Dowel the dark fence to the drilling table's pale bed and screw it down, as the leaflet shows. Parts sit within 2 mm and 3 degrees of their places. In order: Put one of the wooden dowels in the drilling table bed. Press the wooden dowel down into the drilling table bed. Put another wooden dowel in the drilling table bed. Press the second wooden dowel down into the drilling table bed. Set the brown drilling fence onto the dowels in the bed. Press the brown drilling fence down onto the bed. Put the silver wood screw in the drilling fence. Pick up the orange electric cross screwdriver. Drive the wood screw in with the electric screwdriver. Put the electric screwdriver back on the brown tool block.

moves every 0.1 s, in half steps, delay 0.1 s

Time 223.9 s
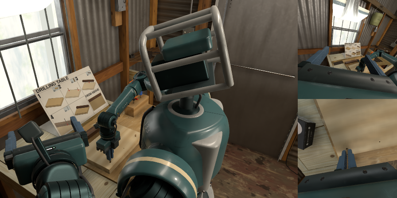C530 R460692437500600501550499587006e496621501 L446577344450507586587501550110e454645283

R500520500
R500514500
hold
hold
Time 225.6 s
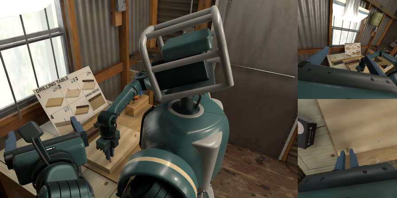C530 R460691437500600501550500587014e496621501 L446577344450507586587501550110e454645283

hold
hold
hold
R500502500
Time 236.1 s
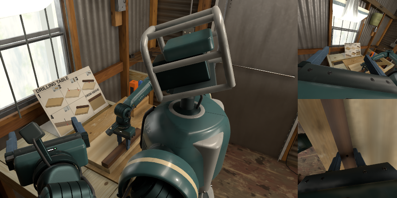C530 R474696460500600500412500548038e521615513 L446577343450507586587501550110e454645283

hold
hold
R501516502
R501504502500498500510
R501502502
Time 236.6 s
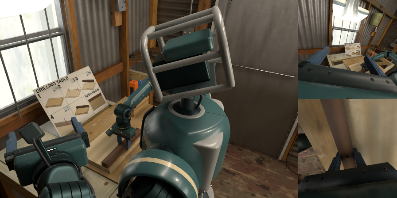C530 R474697460500600500412500548038e521615513 L446577343450507586587501550110e454645283

R501500502
hold
R499496498
R499478498
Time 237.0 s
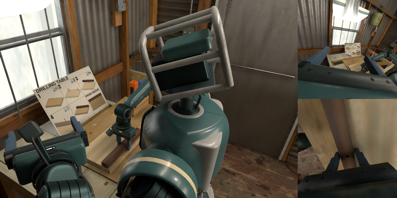C530 R474697461500600500412500547048e521615513 L446577344450507586587501550110e454644283

R501458504500500500473
R515462528
R529480553
R541496578
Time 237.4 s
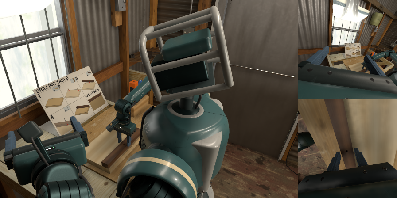C530 R475690463500600501412499547039e525613514 L446577344450507586587501550110e454644283

R547500589
R544502581
R535502564
R519502533
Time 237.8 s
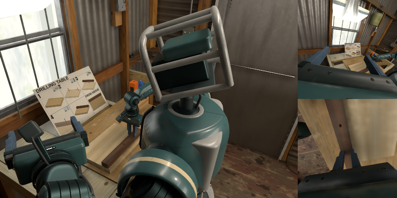C530 R484690479500600500412499547021e546612516 L446577344450507586587501550110e454644283

R507502512
hold
R500500500502502499495
R500500500
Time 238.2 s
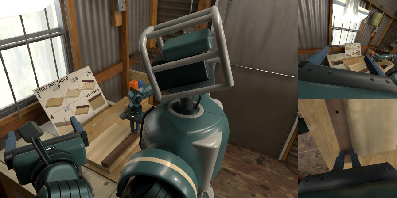C530 R487690484500600500412500547021e551612515 L446577344450507586587501550110e454644283

R500500500500500500500
hold
R500502500
R500512500
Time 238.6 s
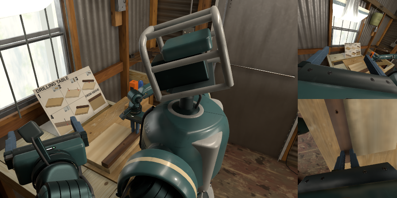C530 R487690484500600501412500548016e551612515 L446577344450507586587501550110e454644283

R500522500
R500524500
R500530500
R500536500
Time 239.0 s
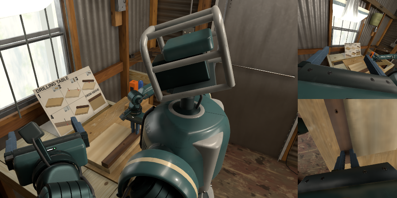C530 R487691484500600501412499548016e550612515 L446577343450507586587501550110e454644283

R500538500
R500538500
hold
R500538500
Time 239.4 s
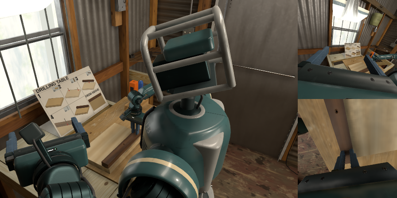C530 R487692484499600500412499548016e550612515 L446577343450506586587501550110e454645284

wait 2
R500516500
R499496496502502499500
R487488477502512499500
R474486454501522502500e448492505
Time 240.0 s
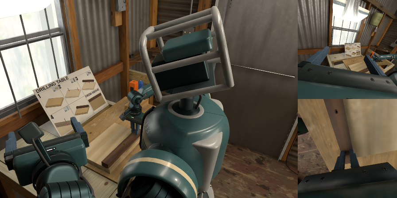C530 R486691483500600500412500548016e550613515 L446577344450507586587501550110e454645283

R467492436500532500500
R459498428500536500500
R459502422500538500500
R459502422501538502500
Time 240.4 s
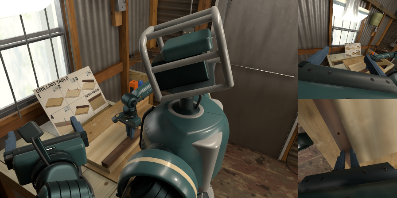C530 R480690472500600501424500565016e536612516 L446577344450507586587501550110e454644283

R457502422501540502500
R457502422500540500500e404504473
R457502422498540501500
R460502423498538501500
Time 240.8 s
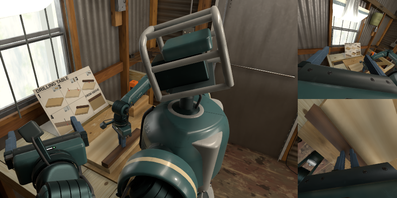C530 R471690456500600501445499583016e516614512 L446577344450507586587501550110e454644283

R461502427500536500500
R465502438500532500500
R476512456500522500500
R489522476499512503500
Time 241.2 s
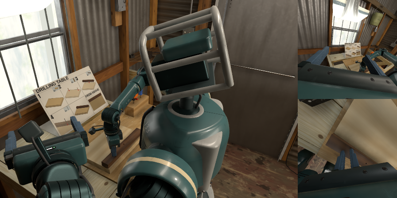C530 R463690441501600501468499595016e499616503 L446577344450507586587501550110e454644283

R496526491
R496530495498502501500
R496534495
R496538495
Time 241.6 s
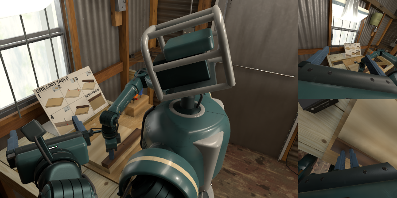C530 R462692438500600501473499596015e497618502 L446576344450507586587502550110e454645284

hold
R497540497
hold
hold
hold
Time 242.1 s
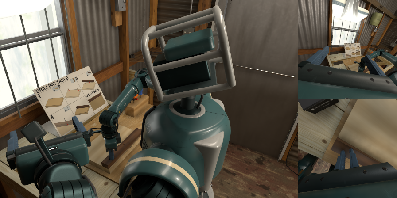C530 R462692438500600500473500596015e497618502 L447577344450507586587502550110e454645284

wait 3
R499516496
R501492502
R510472531502500506500e534476526
R523458566502500512500e572464547
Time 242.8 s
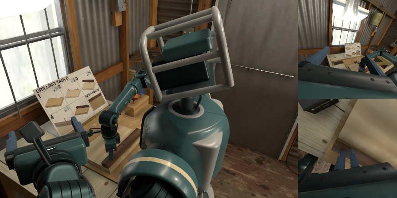C530 R461691438501600500473500596016e497618502 L445577344450507586587501550110e454645283

R537462591504498516500
R545472600506500515500
R549480603508500514500
R554484601509502512503
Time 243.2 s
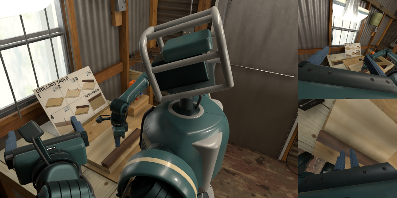C530 R468684455491600503473495596016e517612512 L446577344450507586587501550110e454644283

R559486602509506507500
R560488599508514503500
R562490598507520502500
R564492598506524500500
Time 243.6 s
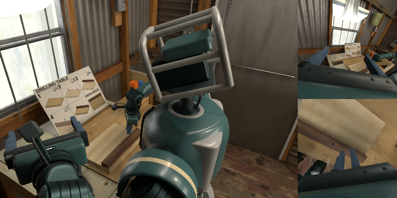C530 R480680475485598509479488597019e547612516 L446577344450507586587501550110e454644283

R566492599506528500500
R565494597507532502500
R566494599510534503503e599504457
R564494598510534505500e585508454
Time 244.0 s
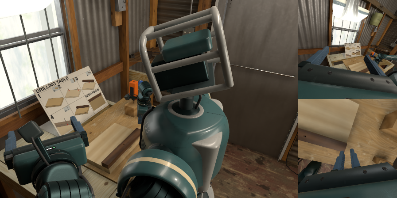C530 R494679496486598516498484599019e572611510 L446577344450507586587501550110e454644283

R565496597510534503500e575508456
R567498596504534500500e561506459
R567502594495534498500
R567502594485532495500
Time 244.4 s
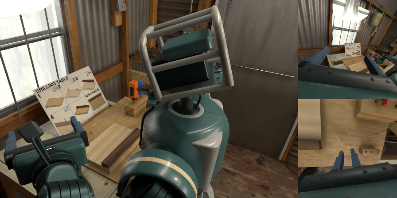C530 R508678516489596524522479595022e588613500 L446577344450507586587501550110e454644283

R567506590477530492500
R564508589476526492500e498506501
R557514587476522494500
R550522579480516497500
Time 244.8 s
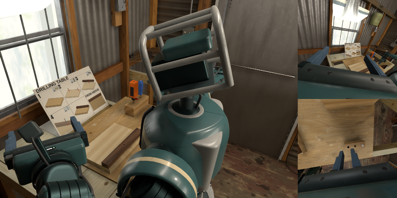C530 R521679535498599512542490590022e591613498 L446577344450507586587501550110e454644284

R535530557486510497500
R519532531
R504522511499500498500
hold
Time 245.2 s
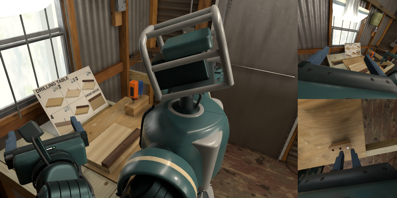C530 R529684547500600500549500587022e587613501 L446577344450507586587501550110e454645284

hold
hold
hold
R500518500499500503500
R499536498
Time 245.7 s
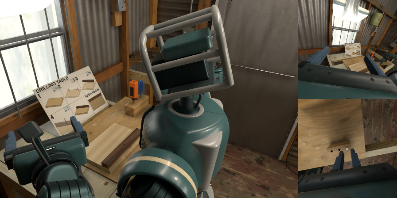C530 R529685547500600501549499587022e586613501 L446577344450507586587501550110e454645284

R499542498e496508501
R500534500e493506505
R500518500e498506501
R502506499
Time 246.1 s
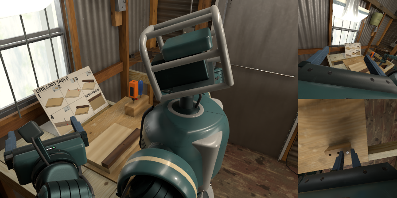C530 R529693547499600500549500587022e585614502 L446577344450507586587501550110e454645284

hold
hold
hold
R500500500500500500478
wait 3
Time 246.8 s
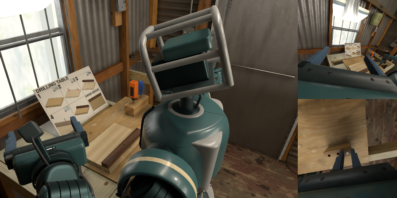C530 R529693547499600500549500587022e585614502 L446577344450507586587501550110e454645283

hold
hold
hold
hold
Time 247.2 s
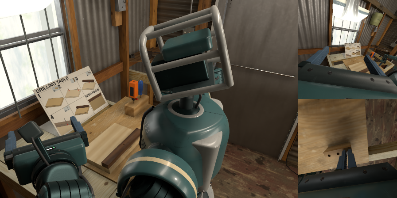C530 R529693547499600500549500587006e585614502 L446577344450507586587501550110e454645283

R500490500
R500474500
R500454500
R500438500
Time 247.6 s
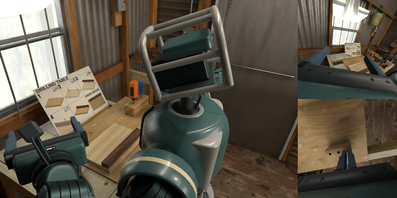C530 R529690547499600500549500587006e586614502 L446577344450507586587501550110e454645283

R489434487504500500500
R468442463514500503500
R447458441521500505500e518500486
R436470428529500508500e515504488
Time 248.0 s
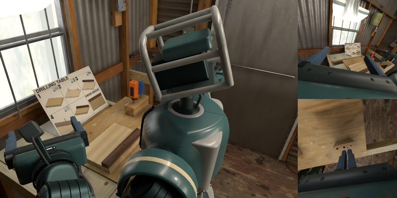C530 R525677542498600507549495587006e589613499 L446577344450507586587501550110e454645283

R431478422530500510500e507502495
R429480416527500513500e497498503
R429484412516500513500e482504514
R430486409504498511500
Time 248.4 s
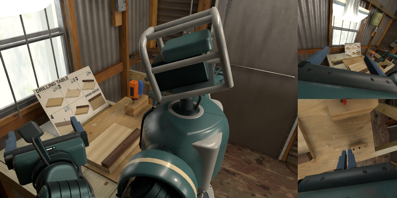C530 R511673526491596527550481585006e590613498 L446577344450507586587501550110e454644283

R432488406495498508500
R436494402487498505500
R438494400484500502500
R440496401483500500500
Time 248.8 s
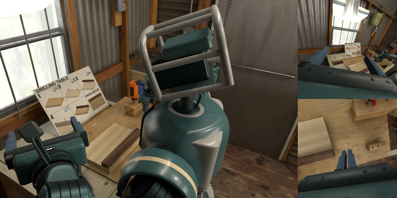C530 R498670508485596524550486586006e581612505 L446577344450507586587501550110e454645284

R440496401484498498500
R443498398483498496500
R447502396482500492500
R449504395482500488500
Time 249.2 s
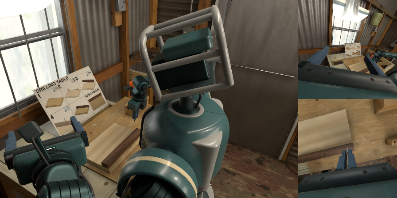C530 R485670485487599511549496587006e561610513 L446577344450507586587501550110e454645284

R453510400483500485500e367486506 Le499500498
R457518405488500485500
R466526423492500490500
R482534453495500493500
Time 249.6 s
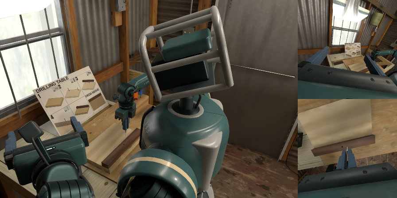C530 R475672465498600502549500587006e534608516 L446577344450507586587501550110e454645283

R495530481
R500516494
hold
hold
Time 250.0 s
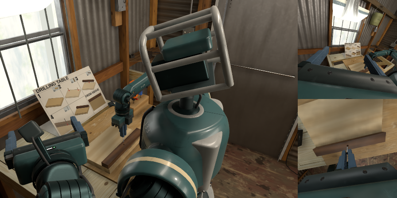C530 R474677460500600500549500587006e525609514 L446577344450507586587501550110e454644283

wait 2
R501508502501500502500
R503514501503500501500
R503516501
R500516500
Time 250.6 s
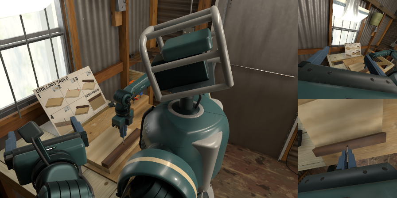C530 R474679461499600501549500587006e525610514 L446577344450507586587501550110e454645283

R500520500
R500520500
R501514502
hold
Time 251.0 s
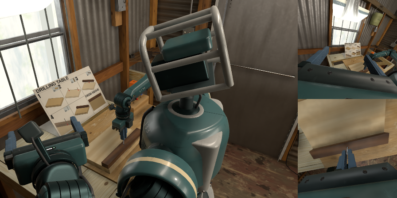C530 R474682461499600501549500587006e524611514 L446577344450507586587501550110e454645283

hold
R500500500
R500502500
R500512500
R500522500
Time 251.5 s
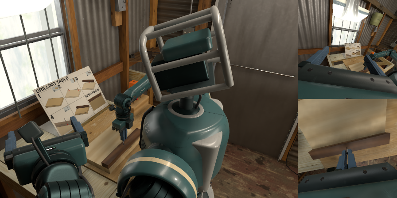C530 R474683461499600501549500587006e524612514 L446577344450507586587501550110e454645283

R500524500
R500518500
R500510500
hold
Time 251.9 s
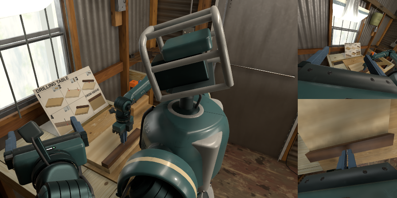C530 R474687461499600501549500587006e524613514 L446577344450507586587501550110e454645283

hold
R500500500500500500510
hold
hold
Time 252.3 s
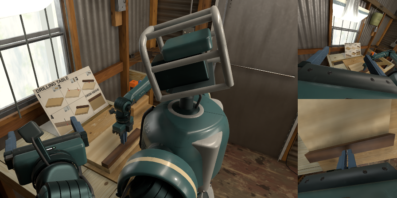C530 R474688461499600501549499587009e523613514 L446577344450507586587501550110e454645283

hold
R500496500
R501474502501500502500
R498448507501500504500
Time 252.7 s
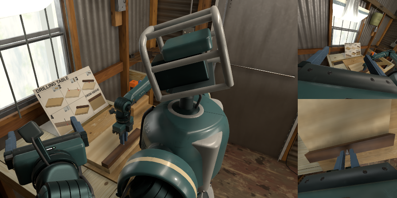C530 R474687461499600501549499587016e524613514 L446577344450507586587501550110e454645283

R497426527504500509500
R496418551506500515509
R500426577512500519500
R503438597515500522518
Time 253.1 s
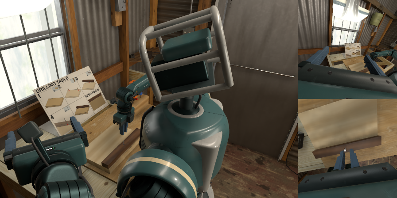C530 R473674466493600504549501587017e532609515 L446577344450507586587501550110e454645283

R505450607519500521500
R508452610520500518510
R511454607519502510500
R515456606513502501509
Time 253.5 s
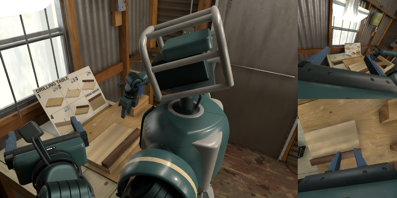C530 R475662487478596516549497587044e553609515 L446577344450507586587501550110e454645283

R516456608509502496500
R516456608509502496505
R515456606507502495500
R515458606506500493500
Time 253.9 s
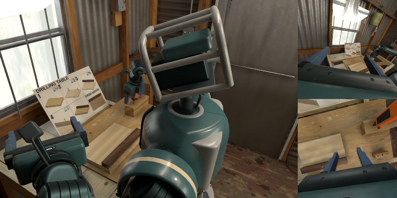C530 R478653509479595523550490586058e563610513 L446577344450507586587501550110e454645283

R513458605498500490500
R509462601490502487500
R505466601481502484500
R500472601476500482500
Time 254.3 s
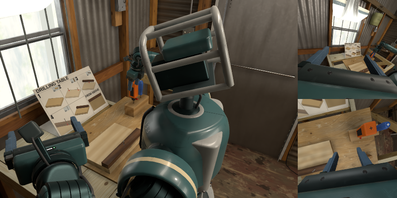C530 R481644531485596522550488586058e562609513 L446577344450507586587501550110e454645283

R496482594474500482500e421474511 Le500502500
R490494585477500485500e417472508
R490508564486500491500e433480504
R492528535493500492500e458496501
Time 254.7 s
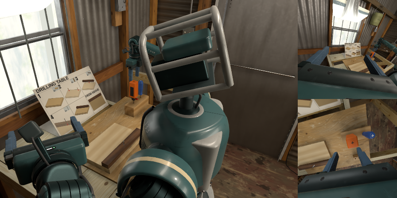C530 R481640551497600504549498587058e547605516 L446577344450507586587501550110e454645284

R495526515e485500499
hold
hold
hold
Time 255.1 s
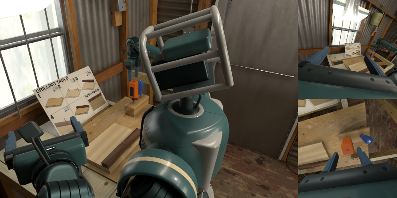C530 R480644556500600500549500587058e542604516 L446577344450507586587501550110e454645283

hold
R501524502499500503500
R503548503500500504500
R503562503
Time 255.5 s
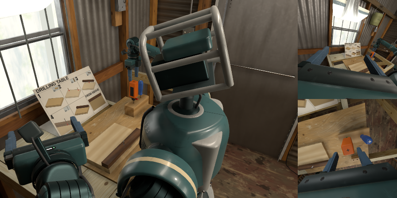C530 R479645556499600500549500587058e542604516 L446577344450507586587501550110e454645283

R500564500
R497566499
R500566500
R500558500
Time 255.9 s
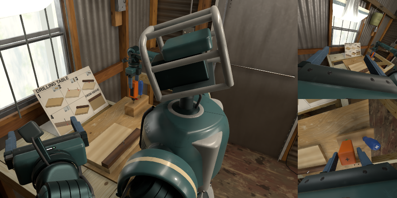C530 R480659556498600500549501587058e544607516 L446577344450507586587501550110e454645283

R500548500
R498528501
hold
R500500500
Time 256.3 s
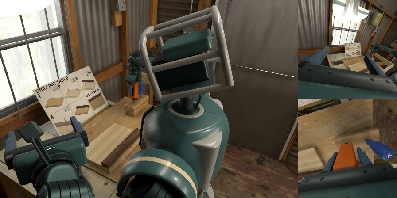C530 R480669556498600500549501587058e544609516 L446577344450507586587501550110e454645283

hold
hold
R500500500
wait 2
R500500500500500500460
R500500500500500500460
R500500500500500500460
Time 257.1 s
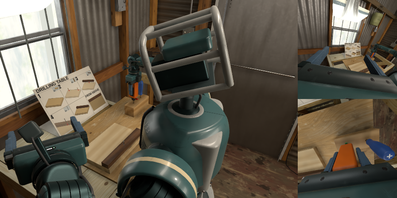C530 R480669556498600500549501587049e544609516 L446577344450507586587501550110e454645283

R500500500500500500460
R500500500500500500490
R500500500500500500490
R500490500500500500490
R500474500
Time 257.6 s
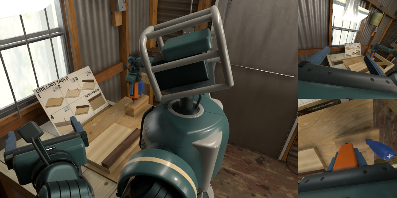C530 R480669556498600500549501587042e544609516 L446577344450507586587501550110e454645283

R500456500
R500444500
R500434500
R500428500
